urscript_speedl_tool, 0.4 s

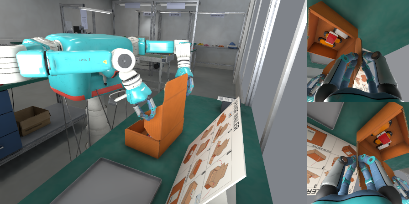R -1 283 572, 42 90 10, 45 -30 84, 3, tips 0 -8 124, 7 0 123, 0 9 124, -7 0 122. L 166 283 833, 6 90 -43, 59 31 74, 12, tips 0 16 124, 7 0 124, 0 -9 123, -12 0 123. Base. Camera 475, 2 37 93, 100 -5 0

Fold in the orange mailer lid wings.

speedl(in_tool([0.033, 0.045, 0.004, 0.37, -0.37, 1.09]), a=5) # right
rq_move(255) # right
set_thumb([0.000, 0.000, 0.000]) # right
set_index([0.000, 0.000, 0.000]) # right
set_middle([0.000, 0.000, 0.000]) # right
set_ring([0.000, 0.000, 0.000]) # right
speedl(in_tool([0.032, -0.045, 0.006, -0.36, -0.37, -1.11]), a=5) # left
rq_move(255) # left
set_thumb([0.000, -0.044, -0.028]) # left
set_index([-0.050, 0.000, -0.045]) # left
set_middle([0.000, 0.061, -0.042]) # left
set_ring([0.059, 0.000, -0.039]) # left
set_base([0.000, 0.000, 0.000])
